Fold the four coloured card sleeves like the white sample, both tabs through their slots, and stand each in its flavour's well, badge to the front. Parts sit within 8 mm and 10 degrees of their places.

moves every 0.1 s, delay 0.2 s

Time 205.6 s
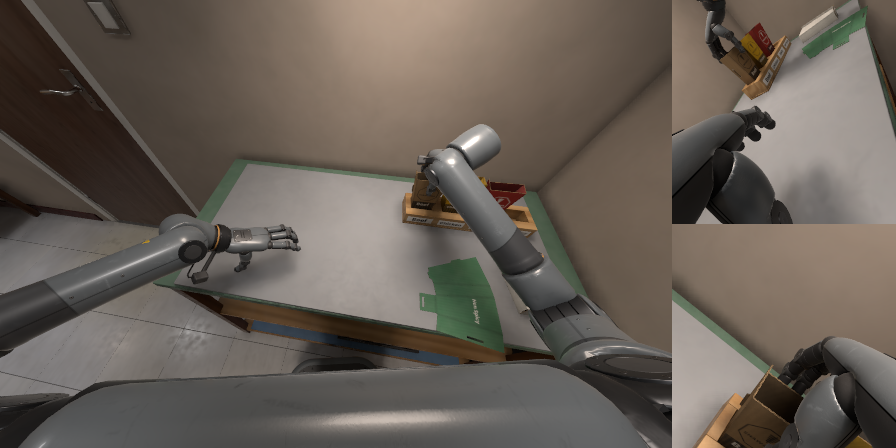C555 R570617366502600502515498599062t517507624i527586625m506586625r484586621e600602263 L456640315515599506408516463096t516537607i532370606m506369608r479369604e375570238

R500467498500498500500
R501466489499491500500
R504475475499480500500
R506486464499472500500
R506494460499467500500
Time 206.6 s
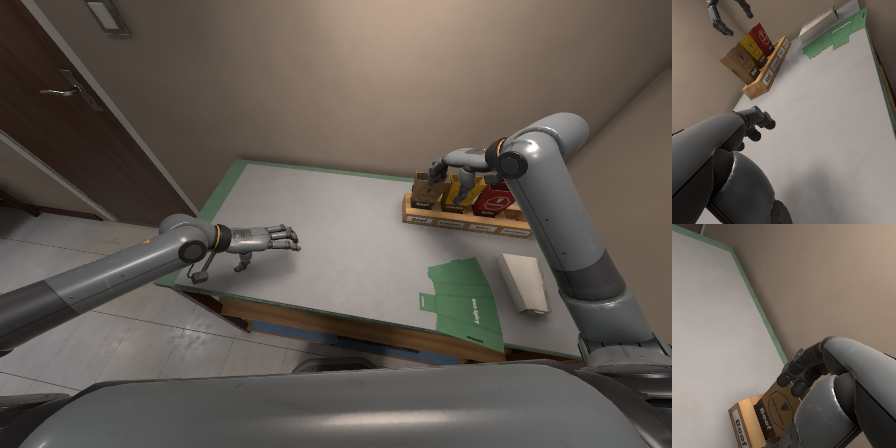C555 R570604342501600501447500585062t517508624i527586625m506586625r484586621e610598250 L456640315515599506408516463096t516537607i532370606m506369608r479369604e375570238

R471545465499468500500
R472545466499468500500
R475542467499467500500
R480538468499467500500
R486532470500466500500
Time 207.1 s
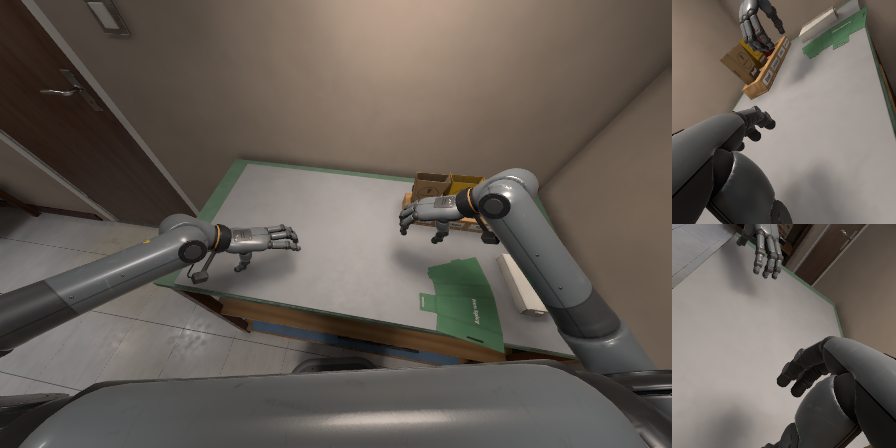C555 R556627323501600500408501539062t517508624i527586625m506586625r484586621e609601237 L456640315515599506408516463096t516537607i532370606m506369608r479369604e375570238

R493525472500466500500
R501519475499467500500e503497506
R506514478499467500500
R510509480500467500500
R513506481500466500500
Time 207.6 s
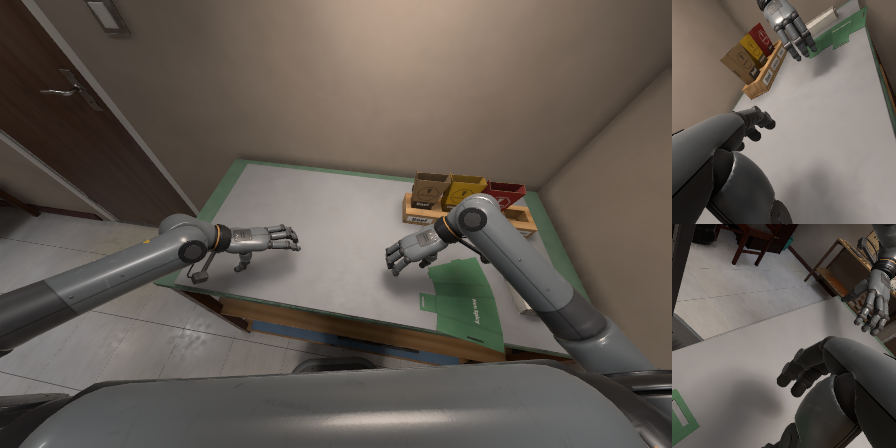C555 R551641307500600500403500477062t517508624i527586625m506586625r484586621e610600237 L456640315515599506408516463096t516537607i532370606m506369608r479369604e375570238

R515506481499466499500
R514505482500467499500e512481514
R513505482500468500500e516473515
R513504483499471500500e514473514
R511504486499475500500e511476513
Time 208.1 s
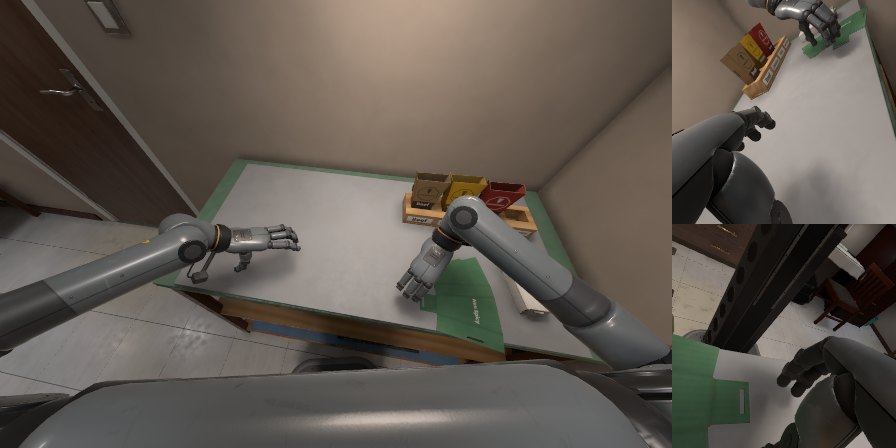C555 R558645297500600501435500424062t517508624i527586625m506586625r484586621e615594242 L456640315515599506408516463096t516537607i532370606m506369608r479369604e375570238

R508503489500480500500e508482510
R506502492500486499500e505490505
R504501495500492499500
R501501498500497500500
hold
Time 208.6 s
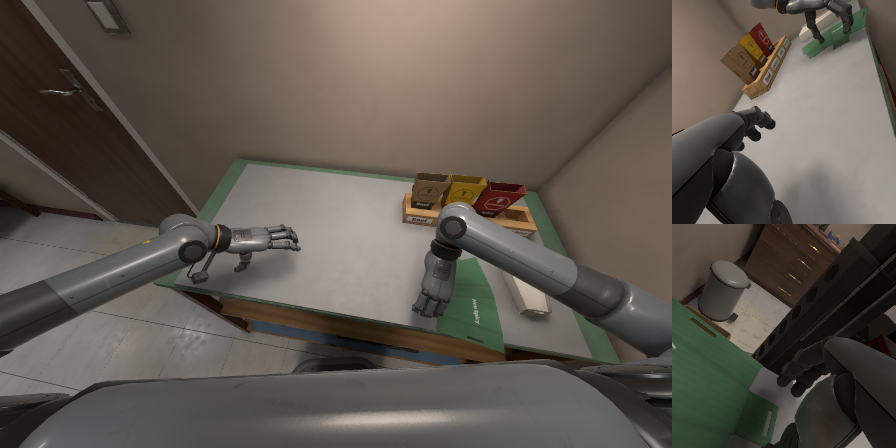C555 R563646290500600500468500405062t517508624i527586625m506586625r484586621e620583248 L456640315515599506408516463096t516537607i532370606m506369608r479369604e375570238

R500500500
hold
Rt500499500i500501501m500499500
Rt500495500i500506501m500488496r501494499
Rt500488500i501513501m500467480r502477491
Rt500483499i501515499m500462463r503459470
Rt500485498i501512498m500474461r502463456
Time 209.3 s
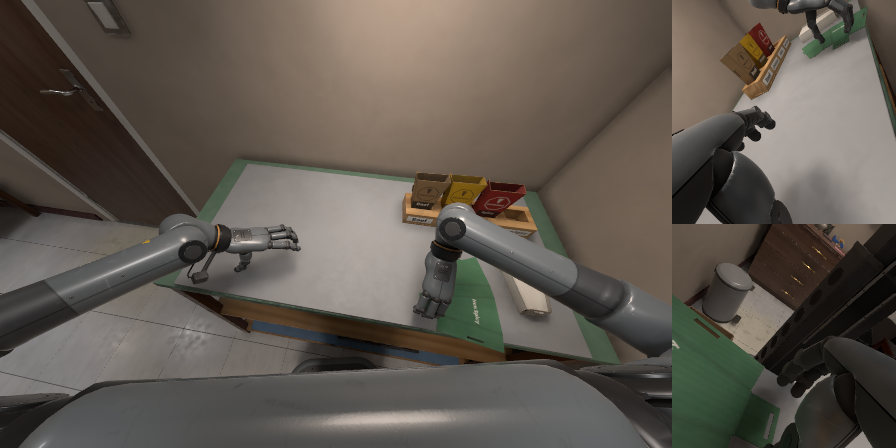C555 R563647290500600500469500405063t517504624i528590626m506577622r484582620e620582248 L456640315515599506408516463096t516537607i532370606m506369608r479369604e375570238

Rr501481459
Rm500497490
Rm500499494r500500492
Rm500500496r500500497
Rt500505501i500499500
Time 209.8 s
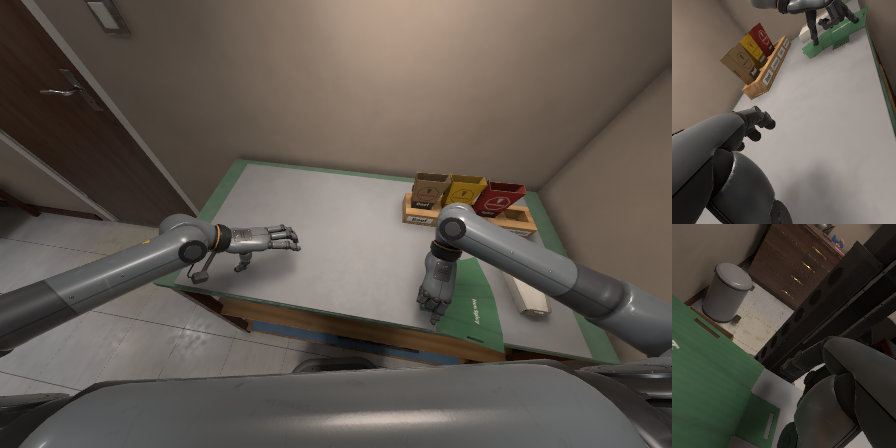C555 R563647290500600500469500405069t516488622i529603624m506544579r487540569e620582248 L456640315515599506408516463096t516537607i532370606m506369608r479369604e375570238

R500502500t500513502i499494501r500500499
R501504500t500516499i499489500
R501505500t500514495i499491499
R501506500t501510492
R501506500t501505493i500494492
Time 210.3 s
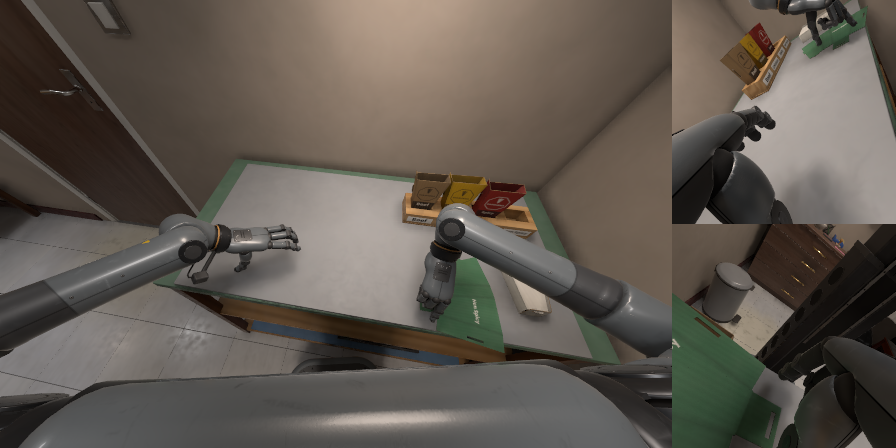C555 R563648290500600500469500405049t517502623i528592626m506544575r487540567e620583248 L456640315515599506408516463096t516537607i532370606m506369608r479369604e375570238

R502507500t500502496
R502507501i500497493
R501506501t500502499i500499501m500500499
R500505500t500499500i500501501
R500505500t500499500i500499498
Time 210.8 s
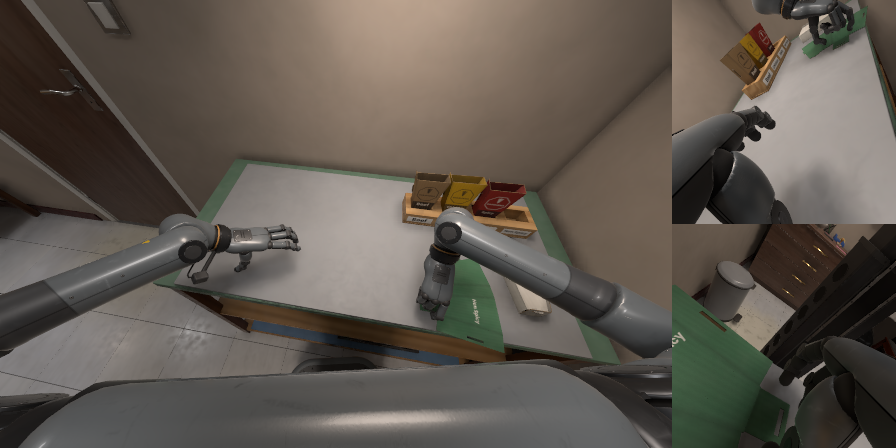C555 R564651290500600500469500405037t517510615i527584618m506544575r487540567e620584248 L456640315515599506408516463096t516537607i532370606m506369608r479369604e375570238

R500505500
R500505500
R500504500500501500500
R500504500
R500503500
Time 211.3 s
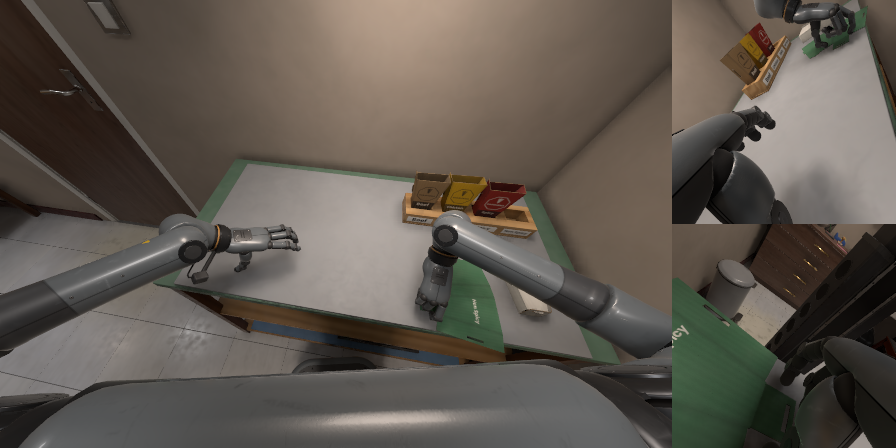C555 R564654290500600500469500405037t517509615i527583616m506544574r487540567e619585248 L456640315515599506408516463096t516537607i532370606m506369608r479369604e375570238

R500503500
hold
hold
R500506500t500504495i500496495
R500509500t500505494i500495494
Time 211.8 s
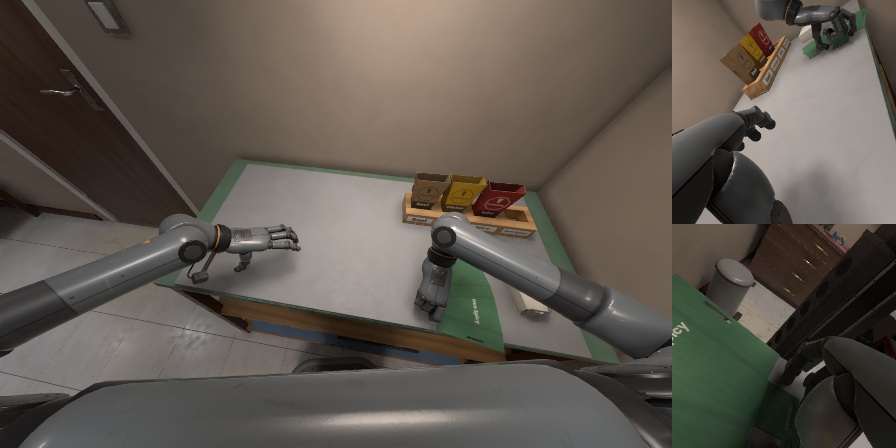C555 R564655290500600500468500405037t517509614i527583616m506544574r487540567e619586248 L456640315515599506408516463096t516537607i532370606m506369608r479369604e375570238

R500509500t500505495i500494495
Rt500505497i500494498
Rt500505499i499493500
Rt500505499
Rt500505500
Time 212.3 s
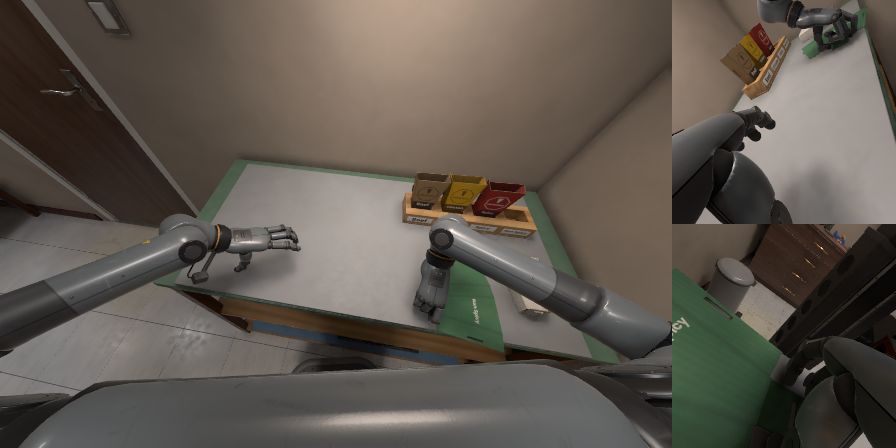C555 R564657290500600500468500405028t517516608i527579609m506544574r487540567e619587248 L456640315515599506408516463096t516537607i532370606m506369608r479369604e375570238

Ri500495500
Rt500499500i500498500
Rt500502499i499496499m500500498r500500498
Rm500500497r500500497 Lt501500500
Rm500500497r500500497 Lt518489507i500498499m500498500
Rm500500497r500500497 Lt549459510i501494496m500494500r500498499
Rm500500497r500500497 Lt564422495i501493495m500485498r499493497
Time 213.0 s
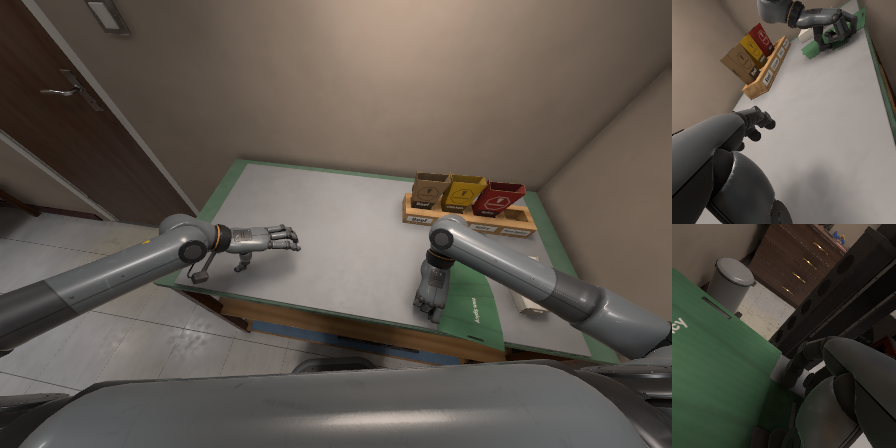C555 R564657290500600500468500405024t517519607i527576608m506544573r487540565e618587248 L456640315515599506408516463096t517537607i532370606m506369608r479369604e375570238

Rm500500497r500500497 Lt542396471i501492494m500481494r499492497
Lt498403460m500489497r499492497
Rt501503500m500500497r500501498 Lt474437470i501496496m500498499
Lt474471487i500497497m500499499r500498498
Li500498498r500498498
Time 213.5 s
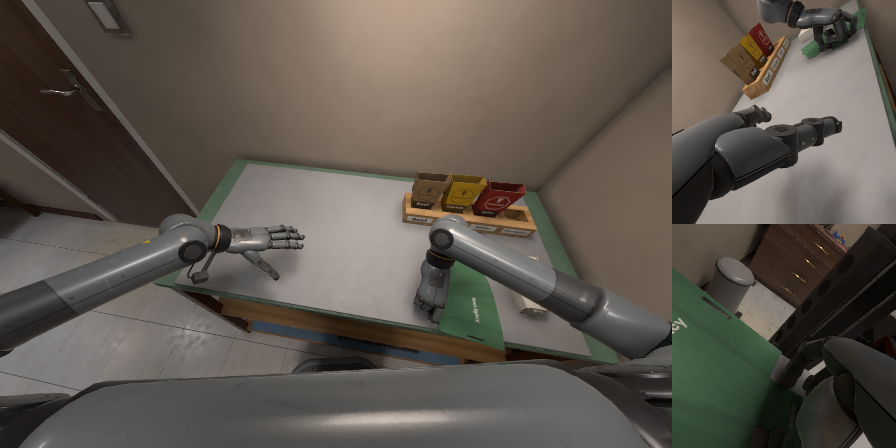C555 R564657290500600500468500405025t517518607i527576608m506544568r487540560e618587248 L456640315515599506408516463044t580414581i533360599m506349603r478358599e375570238

R501501500m500501499r500501499 Lt493496499
R501498500501500502500
R500494501501500504500 Lt499500500
R498492505501503504500 Lt501500500
R494494509500506502500 Lt499500500
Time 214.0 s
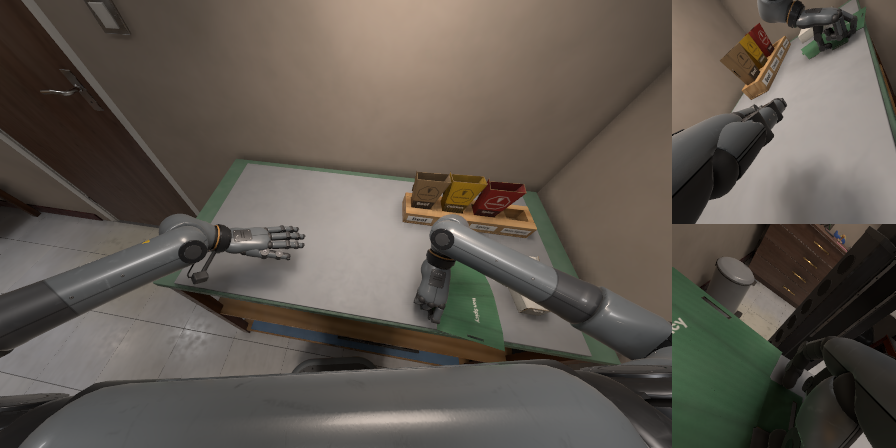C555 R564657290499600500468500405025t517518608i527575608m506545565r487542559e619586247 L456640315515599506408516463028t559397574i533357596m506347601r478356597e375570238

R489497515500510501500
R484499521500514501500
R480500526500518500500
R478500530500521500500
R476500533501524500500
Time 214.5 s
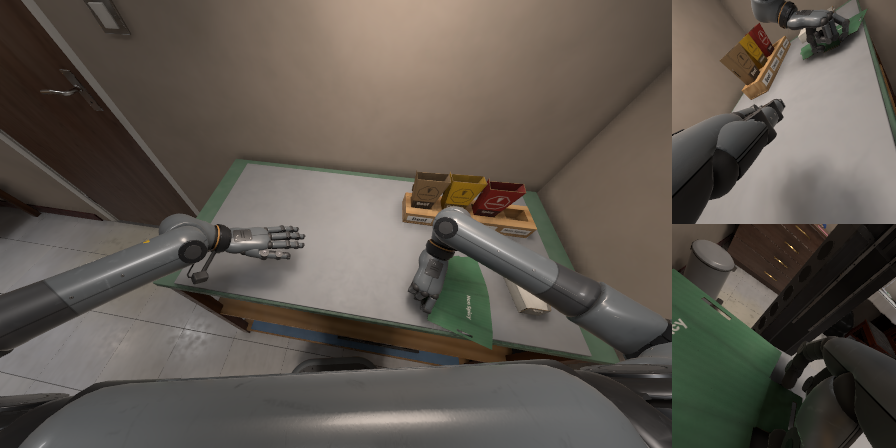C555 R559655297495600501455499411025t517518608i527575609m506545565r487542558e617588249 L456640315515599506408516463028t558397574i533357596m506347601r478356597e375570238

R475500535501526500500
R477499535500526501500
R479499535501526501500
R482500534501526500500
R484500532501526500500
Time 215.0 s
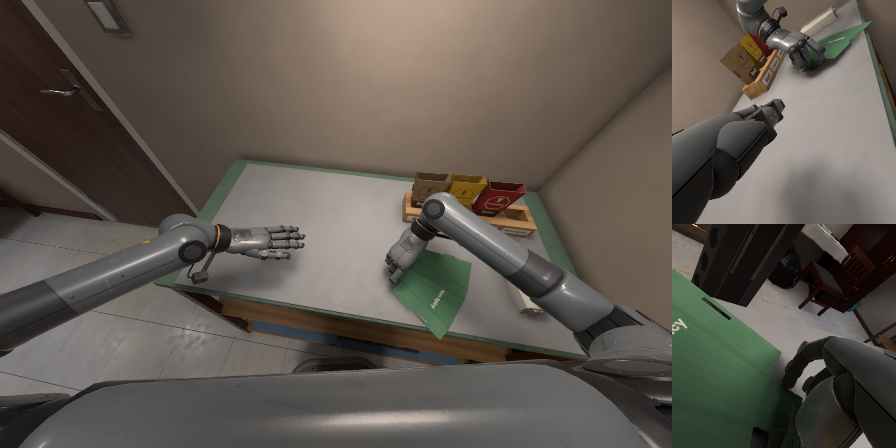C555 R547655315497600503421499439025t517518608i527575609m506545565r487542558e609595257 L456640315514599506408516463028t558397574i533357596m506347601r478356597e375570238

R485499532501526501500
R485499531501526501500
R487500529501526500500
R489500526501526500500
R491500524501526500500
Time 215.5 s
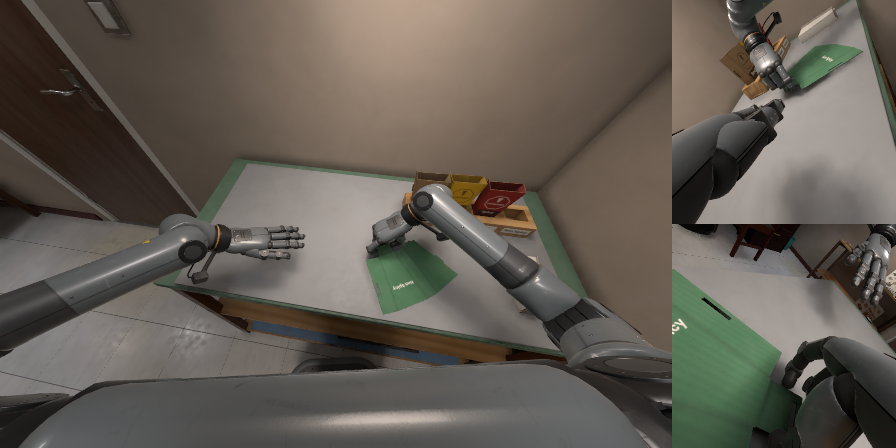C555 R538655333498600504401499484025t517518608i527575609m506545565r487542558e603600261 L456640315514599506408516463028t558397574i533357596m506347601r478356597e375570238

R492500522501526500500
R492500520501526500500
R492500519500526500500
R492500517500526500500
R492500515501527500500
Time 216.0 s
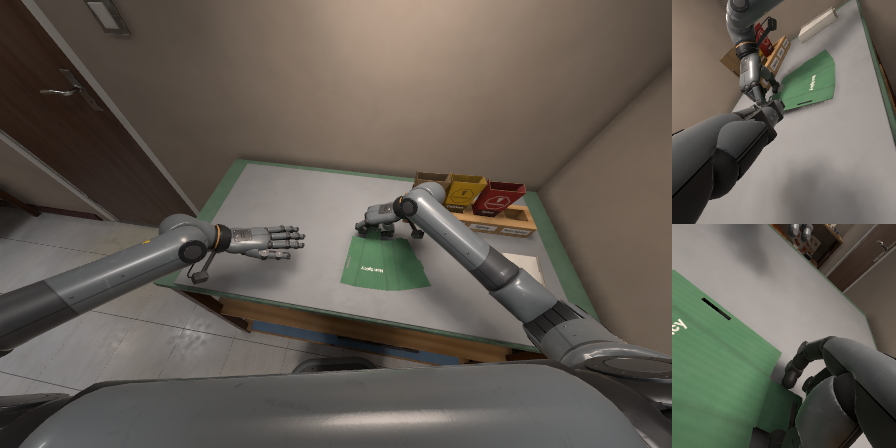C555 R533655346501600505405499532025t517518608i527575609m506545565r487542558e597605261 L456640315515599506408516463028t558397574i533357596m506347601r478356597e375570238

R493500511501527500500
R493500509501526500500 L501502500
R493500507501524499500 L506511503
R494500506501522499500 L511521506
R495500506500519500500 L514528508
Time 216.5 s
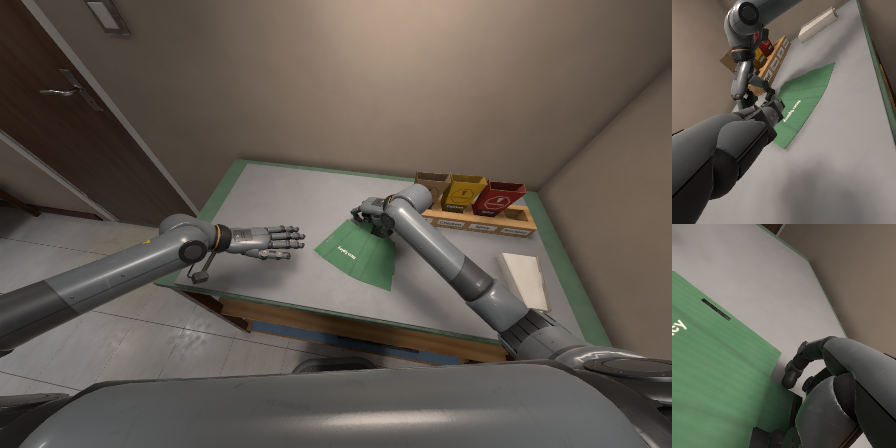C555 R528655354502600503431499573025t517518608i527575609m506545565r487542558e588612259 L456640315515599506408516463028t558397574i533357596m506347601r478356597e375570238

R496502505500515500500 L515529508
R498507503499509502500 L513524507
R499511501498504504500 L509517505
R500508500498501503500 L505509502
hold
